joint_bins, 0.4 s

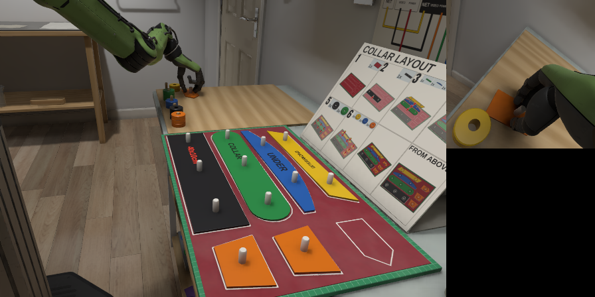R joints 24 40 66 -85 76, 486 -583 29, 1 0 -100, -2 -100 0, 23, tips 15 28 124, 24 66 126, 6 65 126, -10 40 66. Torso joints 712. Base. Camera -710 -366 397, 85 -25 -45, -27 -96 3

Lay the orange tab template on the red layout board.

128 128 128 128 128 23 128 134 128 128 120 128 128 120 127 128 128 128 128 128 128 128
